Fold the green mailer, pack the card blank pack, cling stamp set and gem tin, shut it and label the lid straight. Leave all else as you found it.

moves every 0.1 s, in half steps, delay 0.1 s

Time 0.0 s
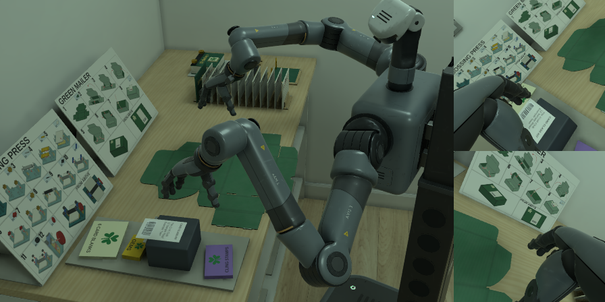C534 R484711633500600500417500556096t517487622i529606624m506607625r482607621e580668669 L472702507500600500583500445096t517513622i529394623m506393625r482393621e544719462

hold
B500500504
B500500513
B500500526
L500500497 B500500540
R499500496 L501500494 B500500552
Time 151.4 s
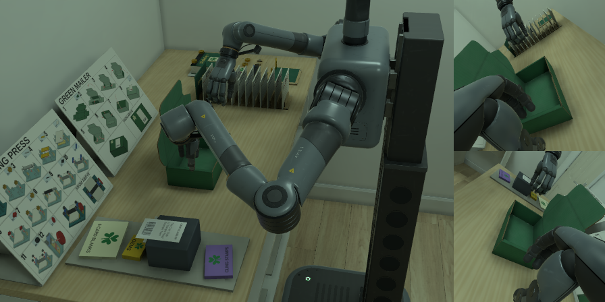C534 R490717661497600495450494413042t517517623i526576625m506576624r485576621e586693699 L466717568501600506500506400042t517482623i526424624m506424625r485424621e518686473

hold
R502498499 L503498500
R503498497 L502498499
L502500499
hold
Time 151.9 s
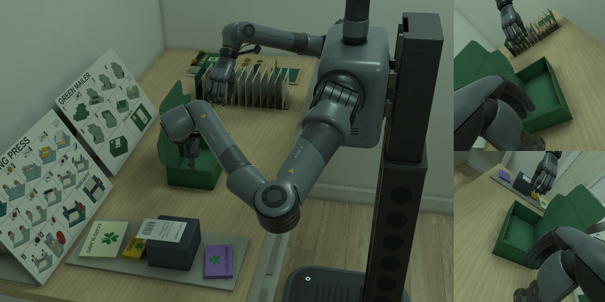C534 R491717660498600495450495413042t517517623i526576625m506576624r485576621e586693699 L466717567501600506500506400042t517482623i526424624m506424625r485424621e518686473

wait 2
Lt500501500i500498500m500499500
Lt499512501i501485499m500492500r500497500
Lt499532498i503470495m500477498r498483499
Lt500544489i505455485m500460491r497468495
Lt501538485i504466487m500456485r496459488
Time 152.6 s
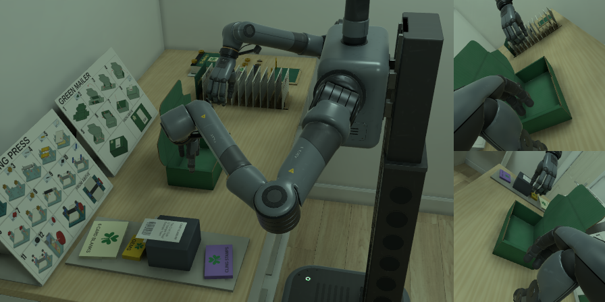C534 R491717660498600495450495413042t517517623i526576625m506576624r485576621e586693699 L466717567501600506500506400082t516504624i528402622m506408624r484413621e518686473

Lt501525486i503477487r496465485
Lt500511491m500485490
Lm500494495r499489493
Lt500503497
Lt500501498r500498498
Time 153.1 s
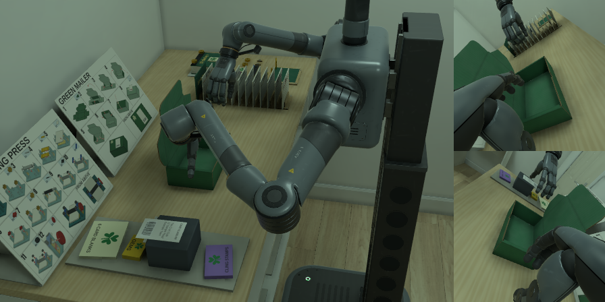C534 R491717661498600495450495413042t517517623i526576625m506576624r485576621e586693699 L466717567501600506500506400096t517536608i532371607m506370608r480371606e518686473

L495502494500496500500t500497502i500504504m500504504r501505504
L479506478500482500500t500493506i499509508m500509508r501511509
L462512464500470500500t500488509i499512510m500512510r501512510
L457514458500464500500t500490507i498513509m500512509r501512509
L454514458500464500500t500489506i499507504m500511507r501506504
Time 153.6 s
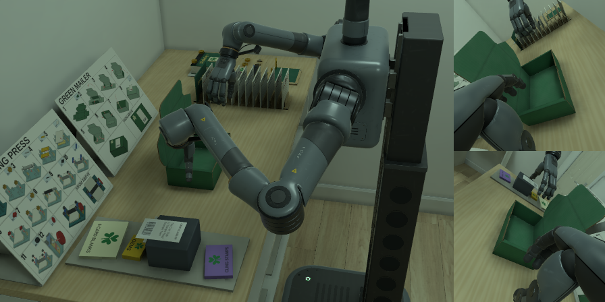C534 R491717661498600495450495413042t517517623i526576625m506576624r485576621e586693699 L460719562500600506515506401096t517528614i531380615m506379616r481381614e522685470

L451510463497464500500t500492504i499506504m500505503r501506503
L447506468497464500500m500504502
L446504472498464501500t500503498i500503501
L444502474500464500500t500508496i500502501m500500501r500499500
L443500475500464500500t500501499m500500501r500500501
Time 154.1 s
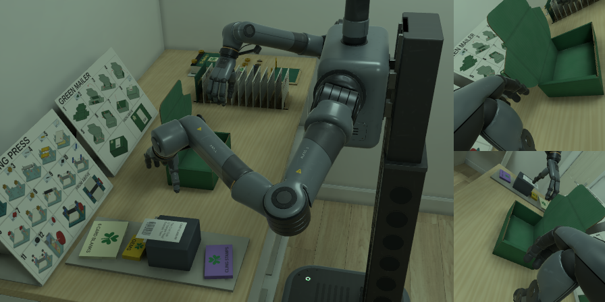C534 R491717661498600495450495413042t517517623i526576625m506576624r485576621e586693699 L447721553499600505547505412096t517520618i530389620m506388622r481388618e523685470

L443500475498464501500t500497501
L444500477498464501500t500496502m500501500
L443500475498464501500
L444502471498466501500t500498501
L449506467500466500500
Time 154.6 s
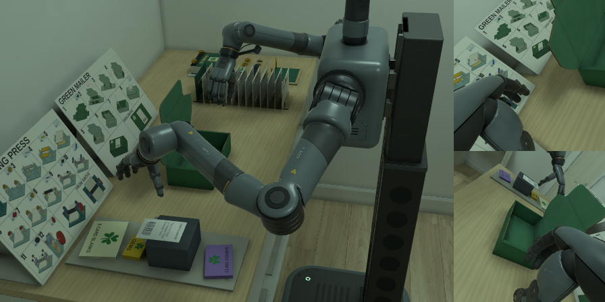C534 R491717661498600495450495413042t517517623i526576625m506576624r485576621e586693699 L431721546497600503574504432096t517519619i530389621m506388622r481388619e519687473

L451508463500464500500
L454510460498464501500
L455510459498464501500
L455510459498464501500
L454510458500464500500
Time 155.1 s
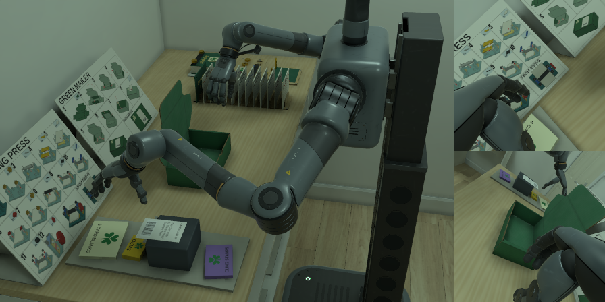C534 R491717660498600495450495413042t517517623i526576625m506576624r485576621e586693699 L419723537497600502590504457096t517518619i530389621m506388622r481388619e517689476

L455512459499464498500
L454512458497464500500
L459510464498470501500
L478504480498482501500
hold
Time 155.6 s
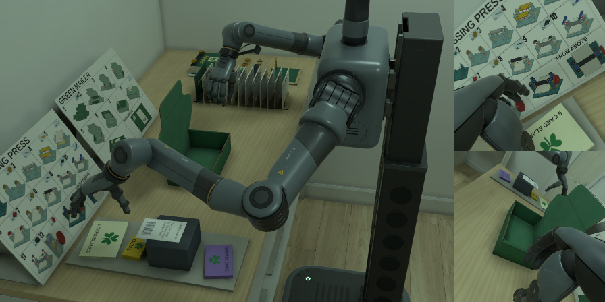C534 R491717661498600495450495413042t517517623i526576625m506576624r485576621e586693699 L407726526497600501599503488096t517518619i530389621m506388622r481388619e512691481

hold
L502524499
L500548500501502502500
L500560500
L500558500
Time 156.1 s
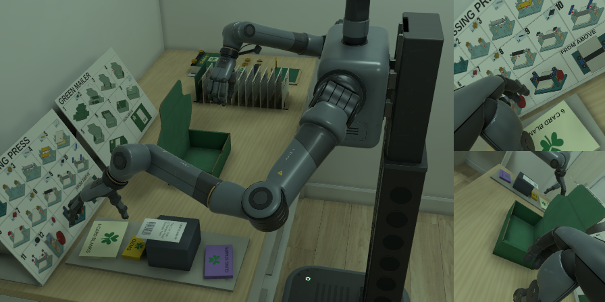C534 R491717661498600495450495413042t517517623i526576625m506576624r485576621e586693699 L406733526496600501599504490096t517518619i530389621m506388622r481388619e513695482

R500500500 L503554500
L501546502
L501528502
hold
hold
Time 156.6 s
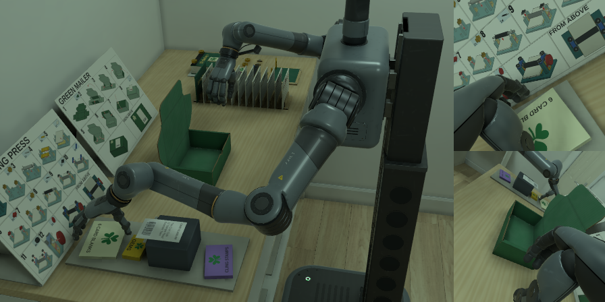C534 R491717661498600495450495413042t517517623i526576625m506576624r485576621e586693699 L406744526496600501599504490096t517518619i530389621m506388622r481388619e514698484

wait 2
L500500500
L499504498
L499508498
L500510500
L500510500
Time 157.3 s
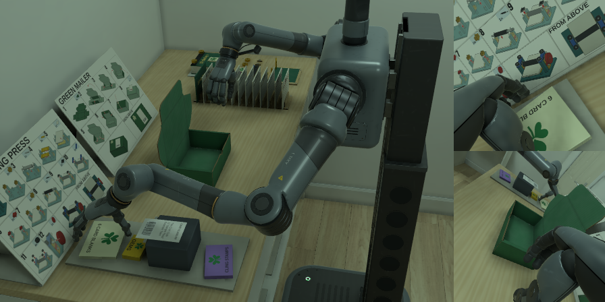C534 R491717660498600495450495413042t517517623i526576625m506576624r485576621e586693699 L406745525496600501599504490096t517518619i530389621m506388622r481388619e514698484

L500510500
L500510500
L500512500
L500512500
L500510500
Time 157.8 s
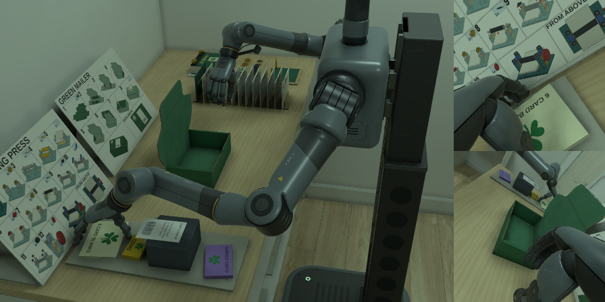C534 R491717660498600495450495413042t517517623i526576625m506576624r485576621e586693699 L406748525496600501599504490096t517518619i530389621m506388622r481388619e515699485

L500510500
L502514499
L502500499
hold
hold
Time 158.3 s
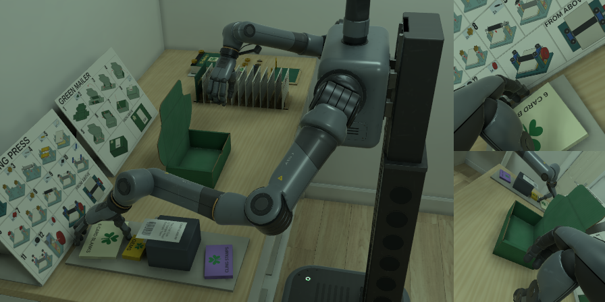C534 R491717661498600495450495413042t517517623i526576625m506576624r485576621e586693699 L406748526497600500599503490096t517518619i530389621m506388622r481388619e514699485

hold
hold
hold
L500498500t500496503i499506503m500504503r501506502
L500494500m500505503r501507502
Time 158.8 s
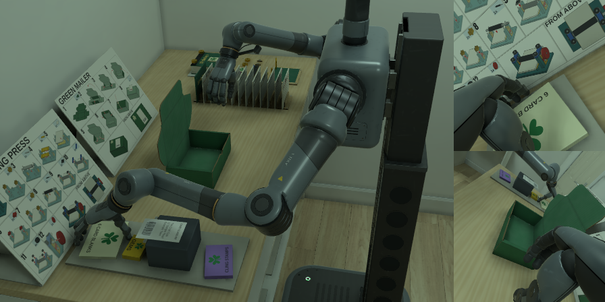C534 R491717661498600495450495413042t517517623i526576625m506576624r485576621e586693699 L406748525496600500599504490096t517518619i530389621m506388622r481388619e515699485

Lt500495503i499506503m500506502
L500500500t500493502i499505501m500506500r500504501
Li500503501m500505500r501506500
Lt500493502i500504501m500505500
Lt500504499i500502501m500506501r500505500
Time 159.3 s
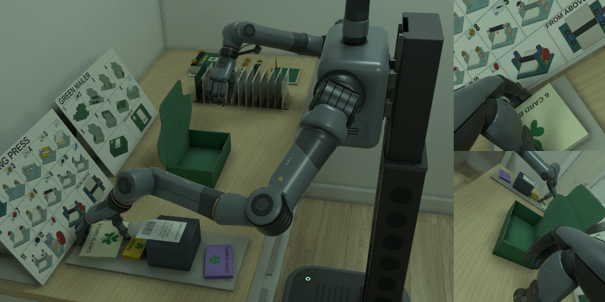C534 R491717661498600495450495413042t517517623i526576625m506576624r485576621e586693699 L406748525496600501599504490096t517513621i529397624m506397624r482398621e515699485

Lt500516492m500501500r500501500
Lt500511495i500504501r500502501
Lt500498501i499514501m500511500r500502501
Lt500485505i499515500m500512500
Lr500501500
